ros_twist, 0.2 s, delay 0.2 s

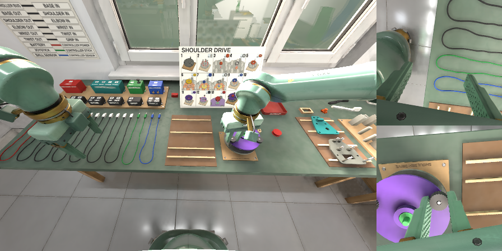R 470 -166 101, -1 0 -100, -14 99 0, 25. L 410 298 172, 0 0 -100, 100 -9 0, 77. Base. Head 0 51. Camera 211 0 496, 63 0 -78, 0 -100 0

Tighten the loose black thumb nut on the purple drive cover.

right_twist: {linear: {x: 0.000, y: 0.002, z: 0.000}, angular: {x: 0.00, y: 0.02, z: -2.06}}
right_gripper: {position: 0.000}
left_twist: {linear: {x: 0.000, y: 0.000, z: 0.000}, angular: {x: 0.00, y: 0.00, z: 0.00}}
left_gripper: {position: 0.077}
cmd_vel: {linear: {x: 0.000, y: 0.000}, angular: {z: 0.00}}
head: {pan: 0.00, tilt: 0.00}
